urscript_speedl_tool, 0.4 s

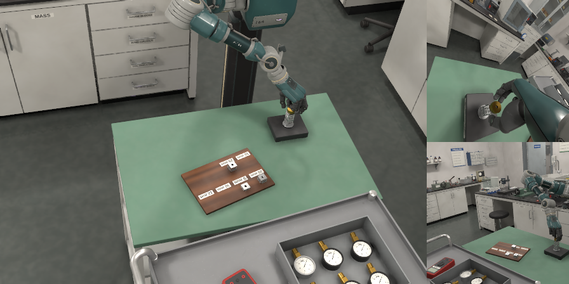R 347 1434 1428, -1 100 1, 93 1 -37, 34, tips 15 22 124, 23 71 125, 7 72 125, -10 41 66, -22 39 60. Base. Camera 2351, 4 75 66, 100 -5 0

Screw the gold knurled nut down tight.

speedl(in_tool([-0.005, 0.001, -0.002, -0.02, -0.01, -1.13]), a=5)
rq_move(166)
set_thumb([0.000, 0.000, 0.000])
set_index([0.000, 0.000, 0.000])
set_middle([0.000, 0.000, 0.000])
set_ring([0.000, 0.000, 0.000])
set_little([0.000, 0.000, 0.000])
set_base([0.000, 0.000, 0.000])
